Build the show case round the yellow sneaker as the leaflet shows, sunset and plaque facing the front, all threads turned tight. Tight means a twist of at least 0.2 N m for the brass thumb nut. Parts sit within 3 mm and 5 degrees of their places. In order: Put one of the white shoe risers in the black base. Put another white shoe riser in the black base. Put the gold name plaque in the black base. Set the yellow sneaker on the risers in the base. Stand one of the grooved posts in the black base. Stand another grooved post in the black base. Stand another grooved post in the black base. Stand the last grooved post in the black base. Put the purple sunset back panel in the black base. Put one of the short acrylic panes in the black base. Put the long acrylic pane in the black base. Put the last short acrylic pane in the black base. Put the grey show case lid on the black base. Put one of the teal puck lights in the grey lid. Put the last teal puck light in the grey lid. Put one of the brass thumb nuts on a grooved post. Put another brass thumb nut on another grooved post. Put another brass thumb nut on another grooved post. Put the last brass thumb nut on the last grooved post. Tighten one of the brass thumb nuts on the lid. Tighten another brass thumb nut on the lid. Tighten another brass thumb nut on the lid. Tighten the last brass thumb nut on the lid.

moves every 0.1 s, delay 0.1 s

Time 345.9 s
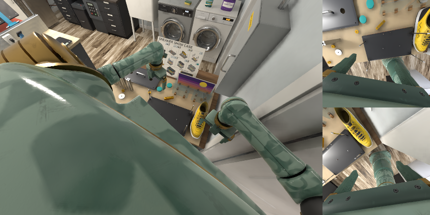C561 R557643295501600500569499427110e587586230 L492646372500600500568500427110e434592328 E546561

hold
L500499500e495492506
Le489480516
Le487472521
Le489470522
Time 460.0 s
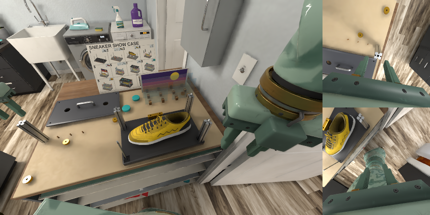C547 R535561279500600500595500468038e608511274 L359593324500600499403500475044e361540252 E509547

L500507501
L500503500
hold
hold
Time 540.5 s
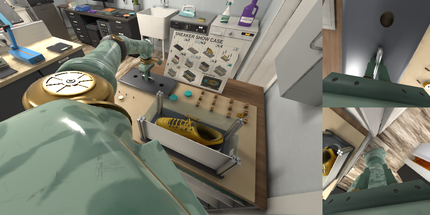C550 R559560235500600500539500408038e603510177 L476631424500600500453500412011e456550359 E557549

hold
hold
L500497499
L500496499
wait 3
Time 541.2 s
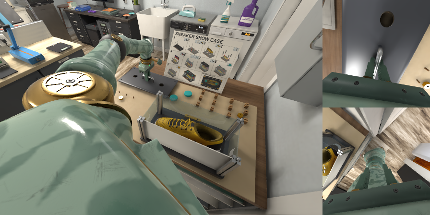C550 R559560235500600500539500408038e603510177 L476631423500600500453500412011e455550359 E557549

L500493500
L500486500
L500475499
L500464497
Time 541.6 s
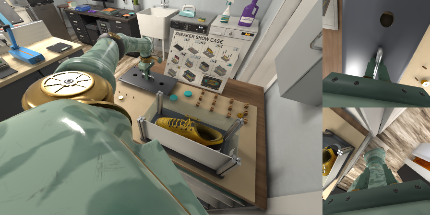C550 R559560235500600500539500408038e603510177 L476626423499600500453500412011e453547359 E557549

L502455494
L504450491e478479496
L507449487
L509451481
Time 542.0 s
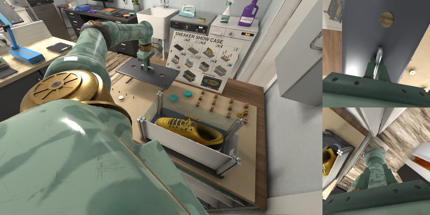C550 R559560235500600500539500408038e603510177 L477608421499600501453500412011e446541358 E557549

L512455475
L515459469499500499500
L517465464
L519470460
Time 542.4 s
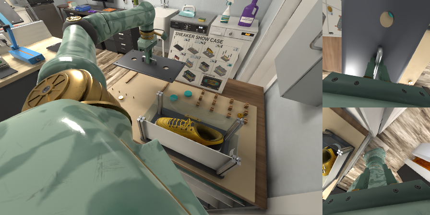C550 R559560235500600500539500408038e603510177 L482590410500600501454500411012e436537355 E557549

L520476457
L521481455
L522486453499500500500
L523489452
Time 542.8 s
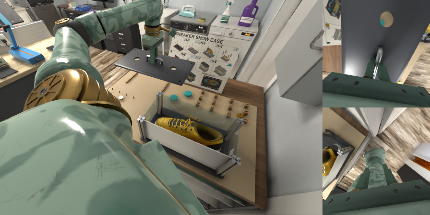C550 R559560235500600500539500408038e603510177 L492581389499600501454501411012e430538352 E557549

L523492452
L523495451
L523497451
L523498451
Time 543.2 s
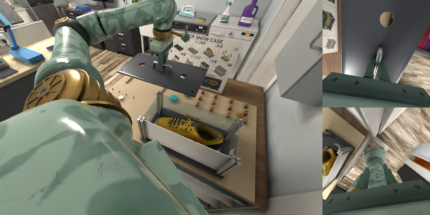C550 R559560235500600500539500408038e603510177 L500579371499600501454501411011e431537352 E557549

L522499451
Re500500499 L522499451499500499500e517489506
L523499451
L522499451
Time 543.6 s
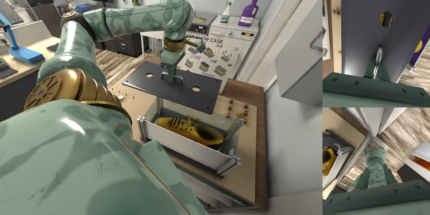C550 R559560235500600500539500408038e603510177 L509579351500600501455501411011e437534355 E557549

L522500451
L522499451
L521501454
L519503458
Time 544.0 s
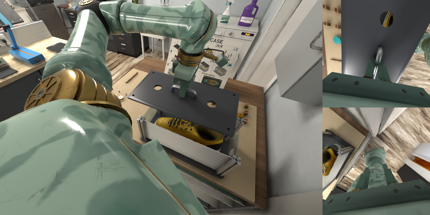C550 R559560235500600500539500408038e603510177 L520580328500600501455501411011e454526358 E557549

L514507466
L510511475
L505512486
L502510493
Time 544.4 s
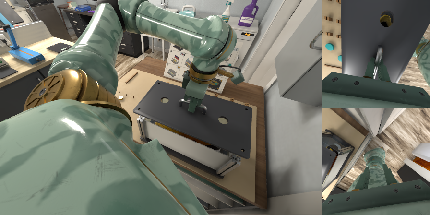C550 R559560235500600500539500408038e603510177 L524584318501600501454501411011e464525359 E557549

L500506497
hold
hold
L500499500
L500499500
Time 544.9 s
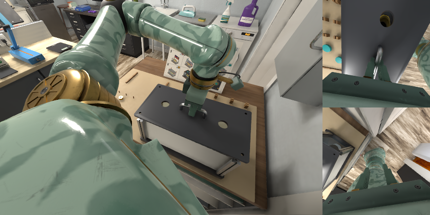C550 R559560235500600500539500408038e603510177 L525586317500600500454501411011e466526359 E557549

hold
hold
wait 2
L499499500
hold
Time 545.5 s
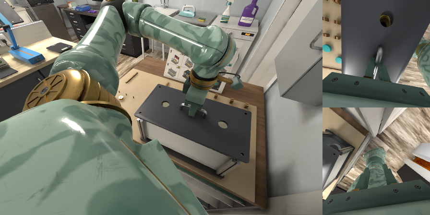C550 R559560235500600500539500408038e603510177 L525587317500600500454501411011e466526359 E557549

L500499499
hold
hold
L499498500500500501500
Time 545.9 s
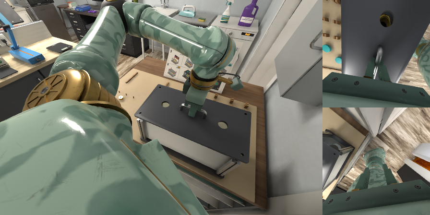C550 R559560235500600500539500408038e603510177 L525587317500600500454500411011e466526359 E557549

L499500498499500502500
L500502497498499502500
L500504498499499502500
L500504499500500501500
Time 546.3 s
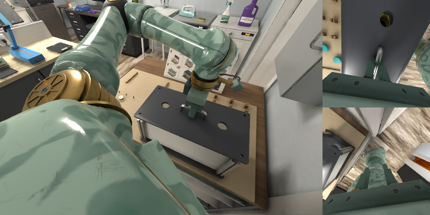C550 R559560235500600500539500408038e603510177 L525588317498600499455498411011e467526359 E557549

L500503499
L499502499
L499501500
L500502500
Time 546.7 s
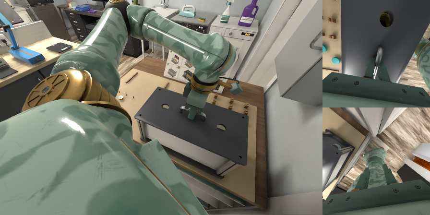C550 R559560235500600500539500408038e603510177 L525590317497600499455498411011e468528359 E557549

L500502500
L499502499
L499503499
L500503500e501500500
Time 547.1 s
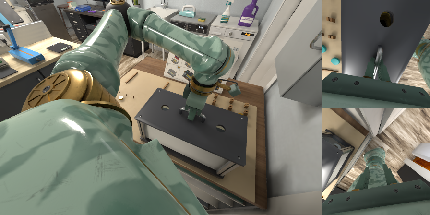C550 R559560235500600500539500408038e603510177 L525592317497600499455497411011e468529359 E557549

L500502500e501499500
L499501499e501499500
L499501499
hold
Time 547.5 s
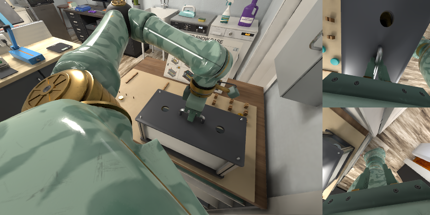C550 R559560235500600500539500408038e603511177 L525594317497600499455498411012e468529360 E557549

hold
L499499500
L499500500500500500520
hold
hold
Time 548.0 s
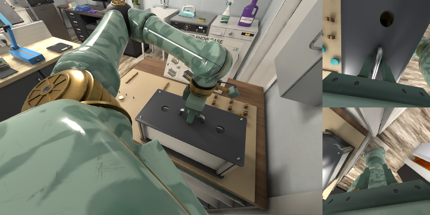C550 R559560235500600500539500408038e603510177 L525594317497600499455498411032e468529360 E557549

hold
L500498499
L500494499
L500488500
L500477500
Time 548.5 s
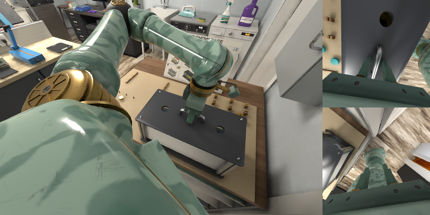C550 R559560235500600500539500408038e603510177 L525593317497600499455498411031e468528359 E557549

L500468502500500500534
L503469515
L506477531
L508493542
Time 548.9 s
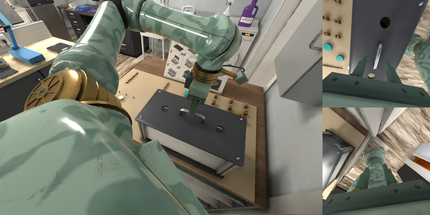C550 R559560235500600500539500408038e603510178 L526581320498600499455498411064e465523359 E557549

L509508547
L509517548501500499500
L509520548
L509521548
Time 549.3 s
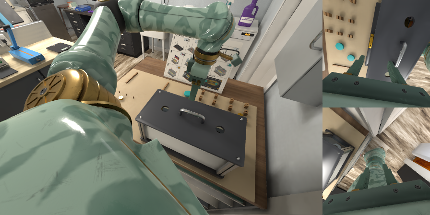C550 R559560235500600500539500408038e603510177 L530583341498600498455498411065e461529359 E557549

L509521548
L509521547
L509522547502500499500
L509524546
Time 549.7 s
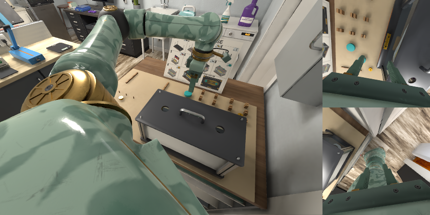C550 R559560235500600500539500408038e603510177 L534591359498600498455497411065e462533360 E557549

L509525545
L509528543
L509532540
L507536534502500499500e520514498
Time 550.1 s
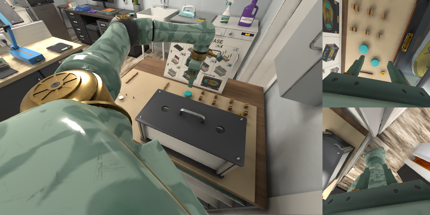C550 R559560235500600500539500408038e603510177 L538604381499600499455498411065e472540360 E557549

L505536527
L503533518
L502529509
L501521504
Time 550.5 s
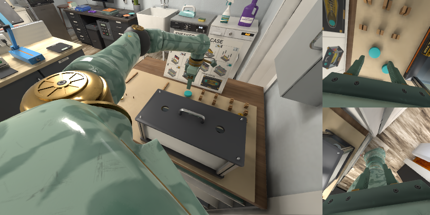C550 R559560235500600500539500408038e603510177 L540616391499600499455499411065e478545359 E557549

L501514501501500499500
L500508500
hold
hold
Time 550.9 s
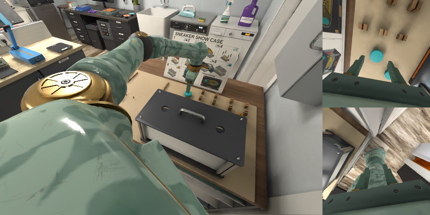C550 R559560235500600500539500408038e603510177 L541623392500600500455500411065e480548358 E557549

hold
hold
L499504499
L498509499
L498516500
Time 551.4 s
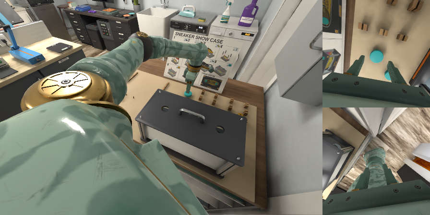C550 R559560235500600500539500408038e603510177 L540625392500600500455500411065e479549358 E557549

L499520500
L499519499
L500515499
L500510500
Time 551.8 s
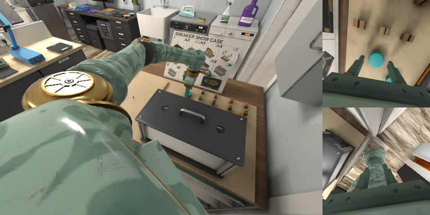C550 R559560235500600500539500408038e603510177 L540632392500600500455500411065e481552358 E557549

L499506500500500500460
L499502500500500500460
L500498500500500500460
L500497500500500500490
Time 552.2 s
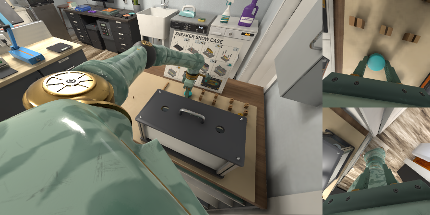C550 R559560235500600500539500408038e603510177 L540635392500600500455500411046e482554357 E557549

L500499499500500500490
L500500499500500500490
hold
L500499500
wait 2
L499494500
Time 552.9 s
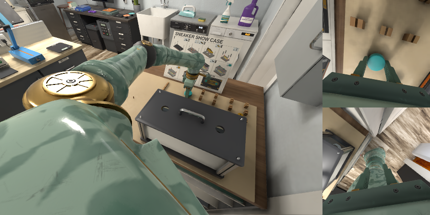C550 R559560235500600500539500408038e603510177 L540635392500600500455500411046e482554357 E557549

L499487499500501500500
L500477497500505500500
L501467494500509500500e489481504
L501459487500513500500e487477505
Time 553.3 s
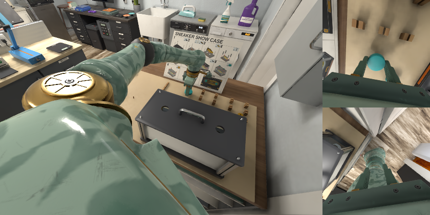C550 R559560235500600500539500408038e603510177 L540629391500600500452500412046e480551358 E557549

L501456479500514500500
L502457471500515500500
L503461466499516501500
L505465461499516501500
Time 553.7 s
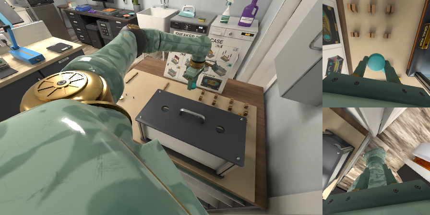C550 R559560235500600500539500408038e603511177 L541612383501600501435501424046e473542360 E557549

L505468458499515500500
L504471455499515500500
L504474454499516501500
L505476453499516501500
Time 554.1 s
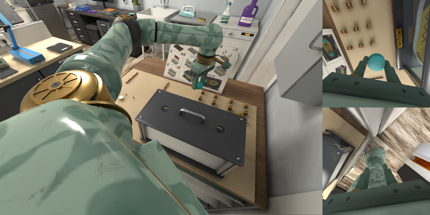C550 R559560235500600500539500408038e603510177 L543596363501600501418501443046e470535360 E557549

L505478452499515500500
L505479451499515500500e511486498
L505479450499516500500e517483496
L505480450500516501500
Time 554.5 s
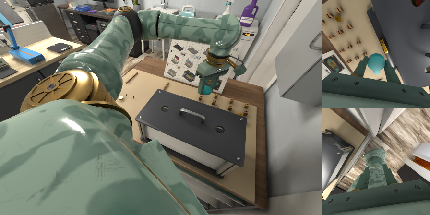C550 R559560235500600500539500408038e603510177 L544588345501600501408501461046e473531359 E557549

L506481450500516500500
L505485450499515500500
L505489450499515500500
L505499453499515500500
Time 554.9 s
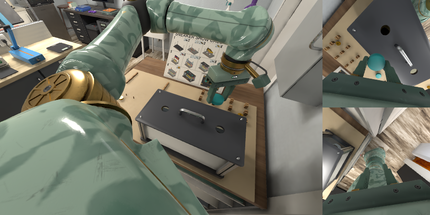C550 R559560235500600500539500408038e603510178 L547580322500600501401501487046e485524356 E557549

L504508458499513500500
L503517471499511500500
L501522485500509500500
L500519494500506500500
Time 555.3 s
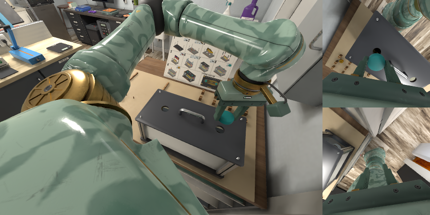C550 R559560235500600500539500408038e603510178 L548583307500600500400500504046e493525354 E557549

L500513498
L500507499
hold
L499501500
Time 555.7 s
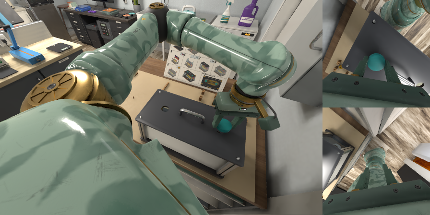C550 R559560235500600500539500408038e603510177 L549590305500600500400500509046e495530354 E557549

hold
hold
hold
L500500500
L499503500
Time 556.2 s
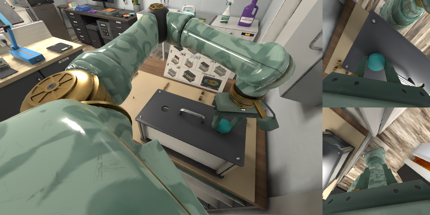C550 R559560235500600500539500408038e603510177 L548590305500600500400500509046e495530354 E557549

L498505500
L499505500
L499505500
L499504500
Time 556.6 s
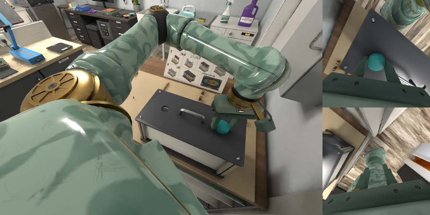C550 R559560235500600500539500408038e603510177 L548592306500600500400500509046e495531354 E557549

L500503500
L500503500
L500504500
L500503500
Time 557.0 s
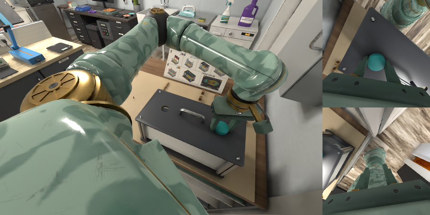C550 R559560235500600500539500408038e603510177 L548594306500600500400500509046e495533354 E557549

L499503500
hold
L500500500
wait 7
L500502500
L500503500
hold
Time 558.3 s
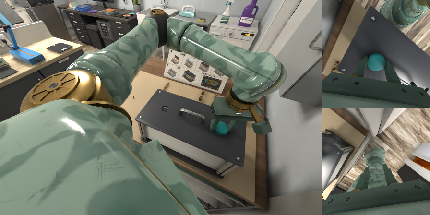C550 R559560235500600500539500408038e603510178 L548594306500600500400500509046e495533354 E557549

hold
L500501500
L500500500500501500514
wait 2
L499500499
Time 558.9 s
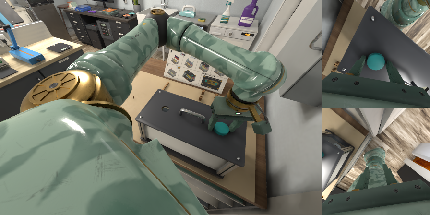C550 R559560235500600500539500408038e603510177 L548594306500600500401500510060e495533354 E557549

L499499499
L500495500
L500489500
L499479500
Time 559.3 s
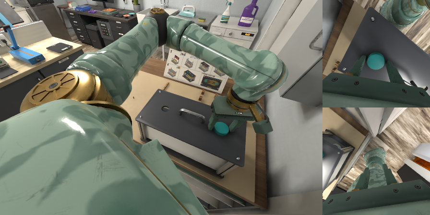C550 R559560235500600500539500408038e603510177 L548593306500600500401500510060e495532354 E557549

L497471502
L492466511
L486467520
L479481529
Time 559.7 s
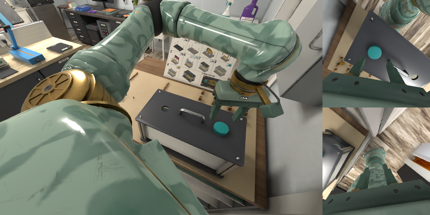C550 R559560235500600500539500408038e603510178 L545579310500600500401500510060e488524355 E557549

L474497536
L475507535
L478510530
L483509524
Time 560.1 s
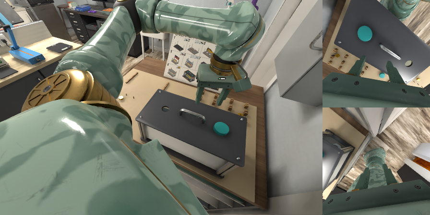C550 R559560235500600500539500408038e603511177 L536579323500600500401500510060e475526358 E557549

L486507518
L491504512
L495502507
L497501504
